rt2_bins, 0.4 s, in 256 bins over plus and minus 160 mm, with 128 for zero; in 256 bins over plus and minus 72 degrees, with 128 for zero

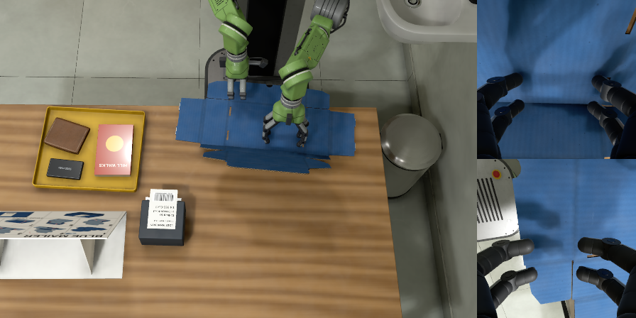R 342 -110 850, 18 8 -98, 98 -10 17, 44, tips 18 -30 131, 18 30 130, -18 30 131, -18 -30 131. L 505 25 842, 29 -4 -96, 10 99 -1, 78, tips 18 48 146, 18 -47 146, -18 -48 147, -18 48 147. Base. Camera 1250 -186 2399, -40 4 -92, 1 100 4

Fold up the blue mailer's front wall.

0 109 137 128 128 119 128 167 128 128 128 128 128 128 128 128 128 128 128 128 128 128 128 128 128 128 91 128 128 128 128 127 128 128 128 128 128 128 128 128 128 128
